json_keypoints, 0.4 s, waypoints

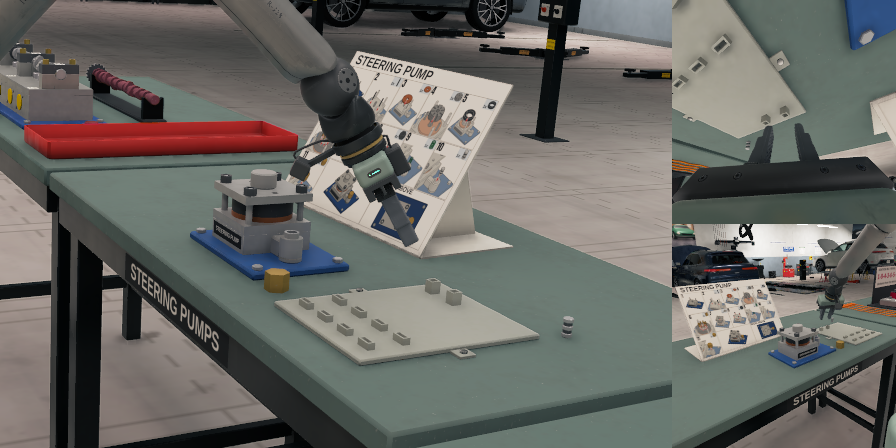R 647 -219 84, 47 -24 -85, 46 89 0, 30. Base. Camera -182 -1392 460, 50 83 -25, 86 -50 7
{"arm": {"points": [590.2, -190.7, 186.2, 635.2, -241.6, 84.2, 658.1, -197.2, 84.3]}, "base": [0.0, 0.0, 0.000]}

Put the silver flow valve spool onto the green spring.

{"arm": {"points": [673.3, -313.1, 179.1, 708.0, -372.4, 77.6, 739.1, -333.3, 77.7]}, "base": [0.0, 0.1, 0.000]}
